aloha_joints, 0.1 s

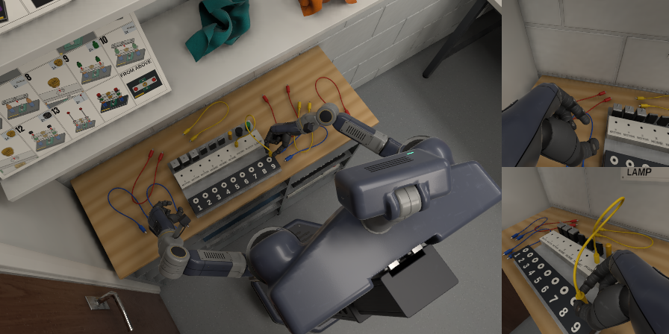R joints 65 30 -90 92 76 -56 0, 416 -21 111, -34 63 -70, 88 47 -1, 2, tips 16 35 123, 16 60 125, 7 45 64, -10 43 56, -22 42 52. L joints 43 6 15 117 46 -95 0, 390 359 212, 33 -53 -78, -87 -49 -4, 12, tips 15 -28 124, 15 -66 125, 6 -44 74, -10 -41 66, -21 -39 59. Torso joints 638. Base. Camera 24 315 1444, 27 -17 -95, -52 -85 1
[0.756, 0.113, 0.261, 2.048, 0.807, -1.657, 0.001, 0.12, 0.015, -0.028, 0.124, 0.015, -0.066, 0.125, 0.006, -0.044, 0.074, -0.010, -0.041, 0.066, -0.021, -0.039, 0.059, 1.129, 0.531, -1.571, 1.604, 1.330, -0.973, 0.000, 0.02, 0.016, 0.035, 0.123, 0.016, 0.060, 0.125, 0.007, 0.045, 0.064, -0.010, 0.043, 0.056, -0.022, 0.042, 0.052, 0.638, 0.000, 0.000, 0.000]

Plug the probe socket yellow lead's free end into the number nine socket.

[0.756, 0.113, 0.261, 2.048, 0.808, -1.657, 0.001, 0.12, 0.015, -0.028, 0.124, 0.015, -0.066, 0.125, 0.006, -0.044, 0.074, -0.010, -0.041, 0.066, -0.022, -0.039, 0.059, 1.110, 0.494, -1.546, 1.480, 1.443, -0.984, -0.171, 0.00, 0.016, 0.042, 0.121, 0.017, 0.052, 0.123, 0.007, 0.045, 0.064, -0.010, 0.043, 0.055, -0.021, 0.041, 0.051, 0.638, 0.000, 0.000, 0.000]
